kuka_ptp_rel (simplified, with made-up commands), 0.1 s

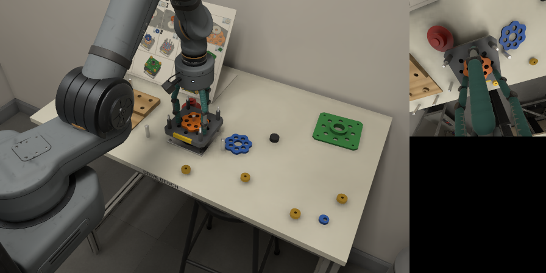R joints 16 -17 41 115 -8 28 -31, 554 -36 70, 0 -1 -100, 44 -90 1, 85. Torso joints 844. Base. Camera -146 -461 781, 63 36 -69, 49 -87 0

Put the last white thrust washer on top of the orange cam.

PTP_REL {A1 -0.04, A2 -0.01, A3 -0.14, A4 -0.03, A5 -0.06, A6 0.20, A7 0.01}
GRIP(86.8)
